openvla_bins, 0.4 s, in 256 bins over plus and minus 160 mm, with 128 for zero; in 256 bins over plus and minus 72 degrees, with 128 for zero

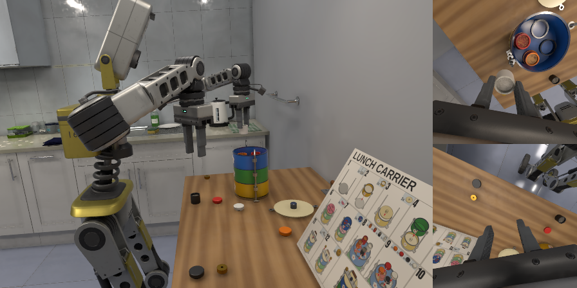R -55 17 806, 6 97 24, -64 -15 75, 43. L 108 -78 1234, 6 97 24, -65 22 -72, 35. Base. Camera 481, -6 -97 -24

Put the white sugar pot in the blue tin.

128 128 128 128 128 128 99 154 145 56 127 128 128 57 128 128 128
